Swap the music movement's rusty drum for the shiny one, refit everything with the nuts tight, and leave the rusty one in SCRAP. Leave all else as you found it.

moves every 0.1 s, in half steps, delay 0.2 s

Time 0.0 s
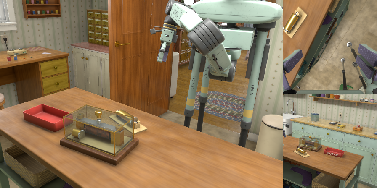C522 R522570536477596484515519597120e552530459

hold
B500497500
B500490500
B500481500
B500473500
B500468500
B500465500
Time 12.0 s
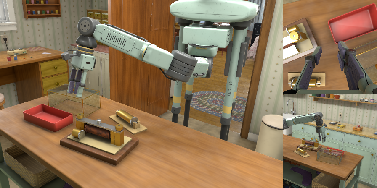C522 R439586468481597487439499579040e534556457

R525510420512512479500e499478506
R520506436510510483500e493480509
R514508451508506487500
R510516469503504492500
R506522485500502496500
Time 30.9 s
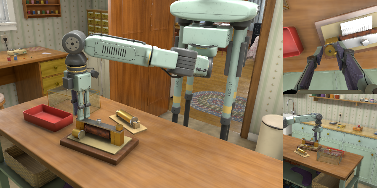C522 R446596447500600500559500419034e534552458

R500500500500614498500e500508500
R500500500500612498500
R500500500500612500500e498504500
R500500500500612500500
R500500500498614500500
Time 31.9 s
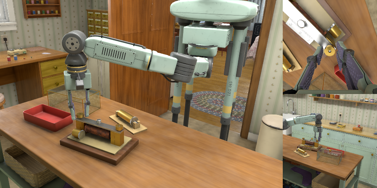C522 R446596447500600500401500489034e533556457

R500500500498612500500
R500500500500612500500
R500502500500606500500e502504498
R500500500500566500500
hold
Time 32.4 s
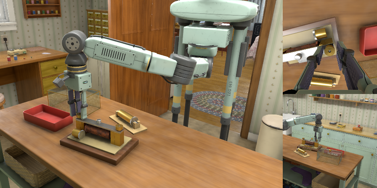C522 R446596447500600500432500573034e533557457

R500500500
R500500500500500500482
R500500500
hold
hold
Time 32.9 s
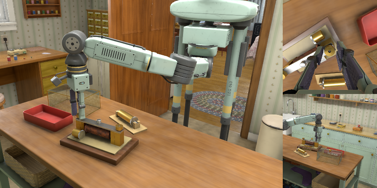C522 R446596447500600500448500585030e533557457

hold
hold
hold
hold
R500500500500454500500
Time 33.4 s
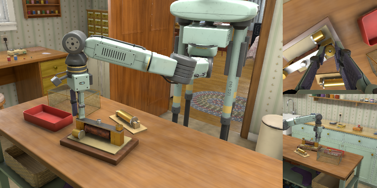C522 R446596447500600500448500585023e533557457

R500500502500408500500e498494502
R498500502500392500500
R498500502500390500500
R498500500500390500500e502490502
R498500500500388502500
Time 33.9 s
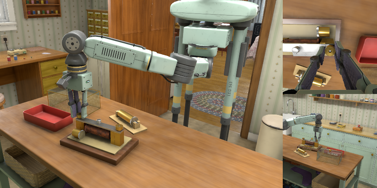C522 R446596447500600500407500537023e533557457

R498500500500388502500
R498500500500390500500e502494502
R498500500500388502500
R498500500500388502500e504490500
R498500500500388502500
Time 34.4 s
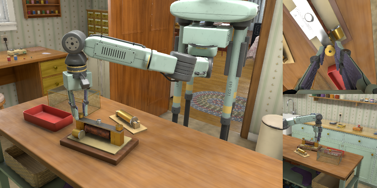C522 R446596447500600500428500431023e533555457

R498500500500390502500e502492500
R498500500500388502500
R500500500500388502500e504490500
R500500500500386500500
R500500500500388500500e500486504
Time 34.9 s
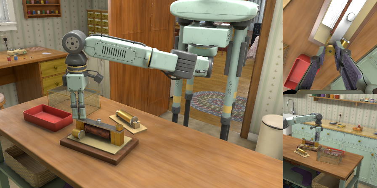C522 R446596447500600500512500401023e534553458

R500500500500390500500
R500500500500390500500
R500500500500390502500e504490500
R500500500500388502500
R500500500500386502500e504486502
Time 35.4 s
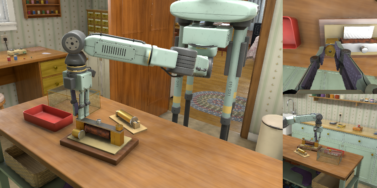C522 R446596447500600500592500460023e534551458

R500500500502388502500
R500500500502390502500e504486502
R500500500502388500500
R500500500500386500500e499484506
R500500500500394500500
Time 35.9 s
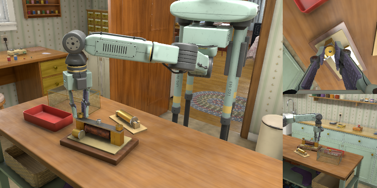C522 R446596447500600500575500566023e535547459

R500500500500434500500
hold
hold
hold
R500496500
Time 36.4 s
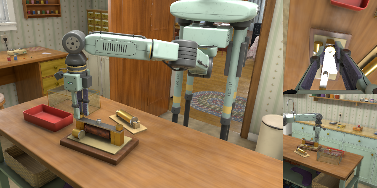C522 R446596447500600500533500594023e535545460

R500494500
R500490500
R500490500
R500490500
R500490500
R500490500
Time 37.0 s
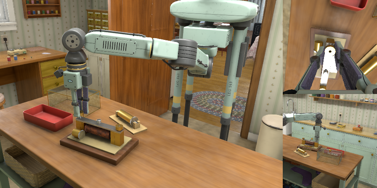C522 R446593447500600500533500594023e534545460

R500490500
R500492500
hold
hold
hold
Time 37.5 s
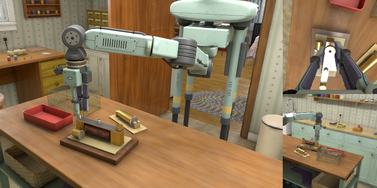C522 R446591447500600500533500594023e534544461

R502490502500518500500e502492502
R503482506500538500500e502490502
R506480517500554500500e506490501
R509486529500568500500
R513496542500580500500
R517506548500588500500
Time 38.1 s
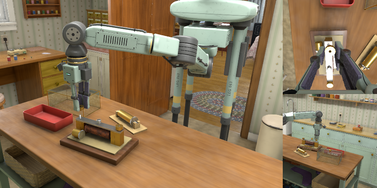C522 R447588449500600500561500580023e536542461

R518516550500592498500e519512488
R517524548500592498500e516516488
R515532546500590498500e514522487
R515536544500592500500e512526485
R513538542502592500500e508530487
